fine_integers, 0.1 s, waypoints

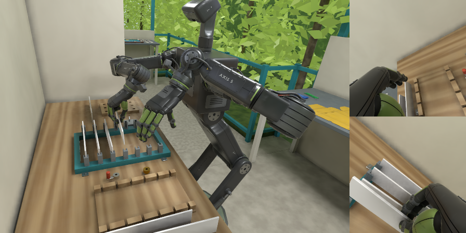R 409 7 982, -3 -2 -100, 100 -1 -3, 0, tips 15 39 124, 24 54 125, 6 53 126, -10 43 56, -22 41 51. L 349 339 1106, 0 0 -100, -97 -25 0, 96, tips 15 12 123, 21 -106 124, 4 -106 125, -13 -107 122, -28 -104 102. Base. Camera 547 893 1434, -37 -82 -43, -92 38 7
40911,651,98238,-22268,-22058,486,8,1497,3858,12431,2364,5403,12496,625,5329,12581,-978,4266,5563,-2195,4146,5058,34884,33935,110598,24814,-19229,-27,9600,1503,1197,12309,2111,-10565,12424,398,-10618,12530,-1256,-10691,12154,-2814,-10436,10223,0,0,0

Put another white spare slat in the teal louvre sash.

40866,815,97388,-22247,-22059,462,0,1681,5419,11898,2265,4802,12299,522,4489,12176,-989,4289,5556,-2116,4052,5128,34880,33923,110597,24736,-19273,-47,9600,1501,1195,12310,2112,-10563,12425,398,-10616,12531,-1257,-10692,12153,-2815,-10435,10223,31,-70,3
